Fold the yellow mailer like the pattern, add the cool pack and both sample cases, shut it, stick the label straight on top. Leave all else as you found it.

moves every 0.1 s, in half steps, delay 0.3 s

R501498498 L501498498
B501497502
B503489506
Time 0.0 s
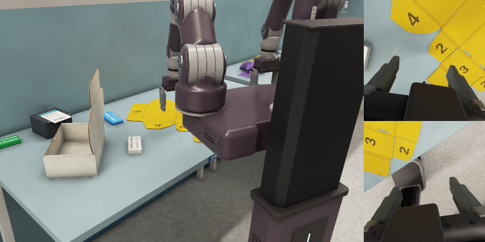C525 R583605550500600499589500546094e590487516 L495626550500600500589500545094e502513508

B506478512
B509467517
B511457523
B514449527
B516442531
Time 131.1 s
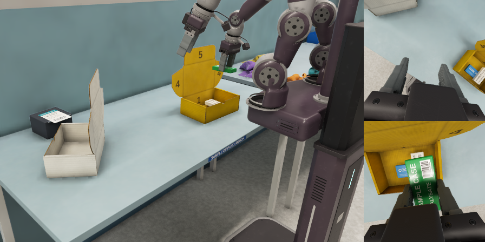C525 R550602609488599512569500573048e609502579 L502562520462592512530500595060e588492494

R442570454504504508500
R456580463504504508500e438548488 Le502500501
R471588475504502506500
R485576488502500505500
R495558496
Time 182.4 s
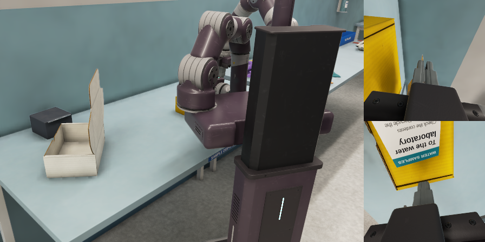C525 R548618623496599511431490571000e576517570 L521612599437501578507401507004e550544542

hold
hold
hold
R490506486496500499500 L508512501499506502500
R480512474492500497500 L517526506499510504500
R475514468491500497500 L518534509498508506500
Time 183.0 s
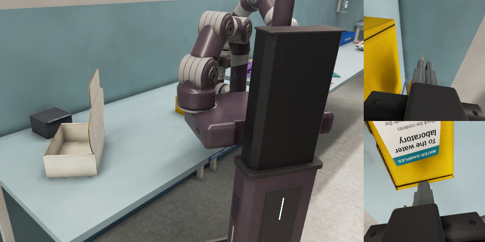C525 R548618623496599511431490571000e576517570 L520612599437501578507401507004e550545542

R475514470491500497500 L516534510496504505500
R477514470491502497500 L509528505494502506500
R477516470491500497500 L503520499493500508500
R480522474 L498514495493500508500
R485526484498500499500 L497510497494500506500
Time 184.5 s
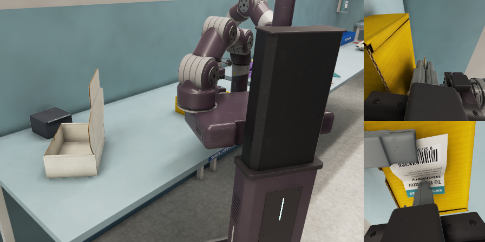C525 R539631613500600500431500572000e567525572 L524623601440501580517403514018e552555544

L499498502
hold
hold
hold
hold
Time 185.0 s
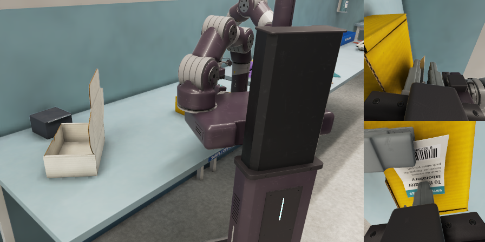C525 R539631613500600500431499572000e567525572 L524622600440501580517403514018e552553544

hold
L499500502
L499500504
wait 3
Re494510504 L481496476e499492502
L461492454
L451484446500498500500
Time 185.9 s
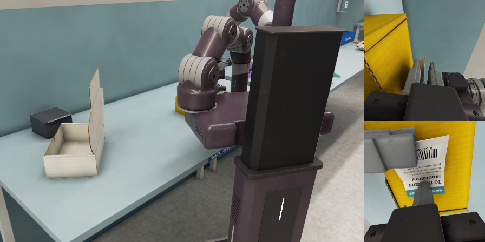C525 R539631613500600500431500572000e567525572 L524622601440501580517403514018e552553544

R501514498 L447478451500494500500
R499496496 L445468457500488500500
R495480492 L444460461500482500500
R473478473500500500500 L446454461502478501500
R457490455 L445452459501478503500
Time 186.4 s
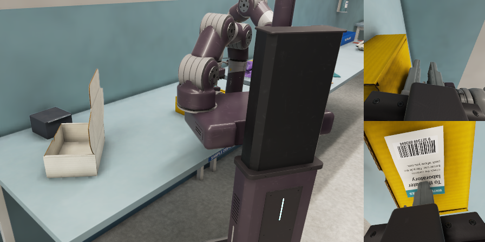C525 R539631613500600500431500572000e567525572 L514618589439502579517403515018e549547543

R467514463 L445452459501478503500
R486530484 L448458462502478501500
R498526499 L468474478
R503512499 L490490492500494500500
R503496499 L498498499
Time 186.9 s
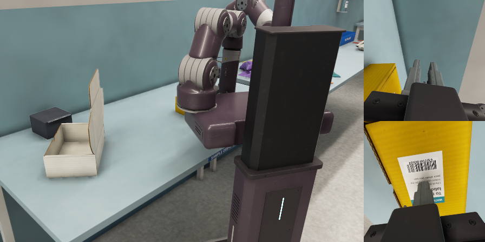C525 R532631606500600500431500572000e563524569 L499606580426501567514403518018e542536540

R496480492
R473478473
R455490454
R467514463
R486530484
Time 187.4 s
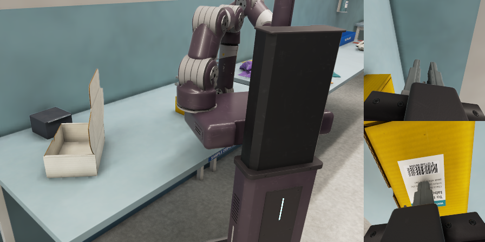C525 R531629605500600500431500572000e562523566 L496604578423502564513403519018e541535540

R500526500
hold
hold
hold
R506474502503500503510 L499500502500500500525
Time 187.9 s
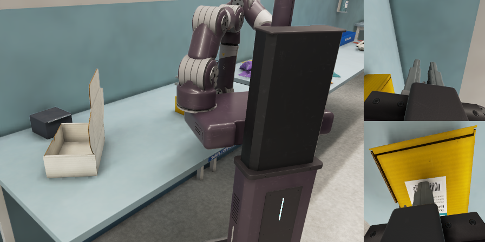C525 R525631599500600500431500572000e559524565 L496604578423501564513403518018e541535540

R512434507508500507540 L500500500500500500540
R526408516513500511539 L503498499500500500536
R544412518513500511540 L504496495500500500536
R557420525511500510540
R558432529509500510516
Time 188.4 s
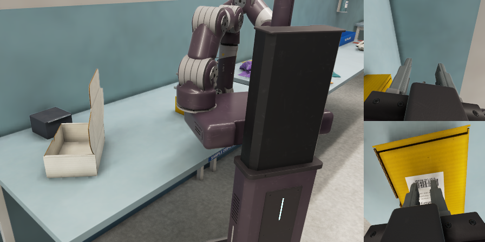C525 R527623601496600504431494572048e565516561 L496605578423502564513403518068e541535540

R539458521
R514484507502500501500
hold
hold
hold
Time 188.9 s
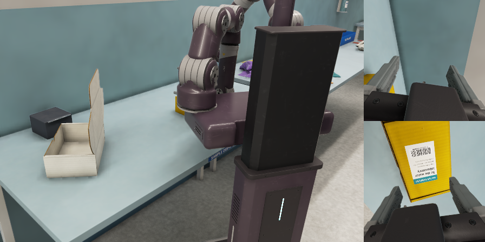C525 R538607606488599512432483571093e576506557 L497604578423502564513403518094e542535540

hold
hold
L501498496
hold
hold
hold
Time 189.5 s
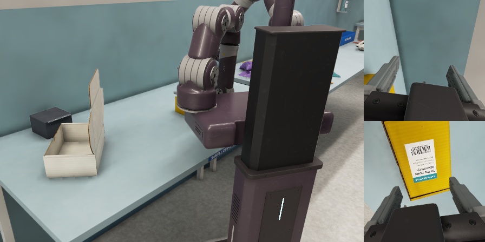C525 R538607607488599512432483571093e576506557 L497604578423502564513403519094e542535540

hold
hold
hold
hold
hold
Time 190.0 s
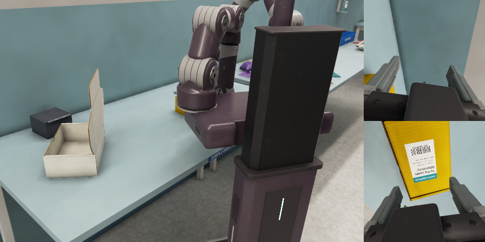C525 R538607607488599512432483571093e576506557 L497604578423502564513403519094e542535540

hold
hold
hold
hold
hold
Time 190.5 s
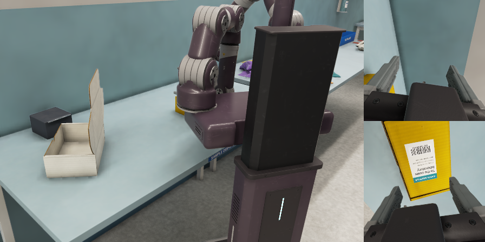C525 R538607607488599512432483571093e576506557 L497604578423502564513403518094e542535540

done
